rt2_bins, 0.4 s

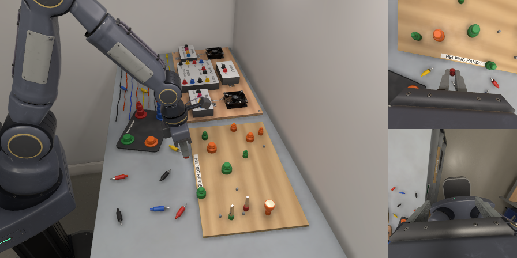R 304 54 324, 0 0 -100, 0 -100 0, 110. L 142 566 74, 4 13 -99, 97 -24 0, 12. Base. Camera 711 337 671, -70 32 -64, 44 90 -3

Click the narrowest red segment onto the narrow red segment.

0 128 128 128 128 128 128 0 62 101 148 128 128 128 254 128 128 128
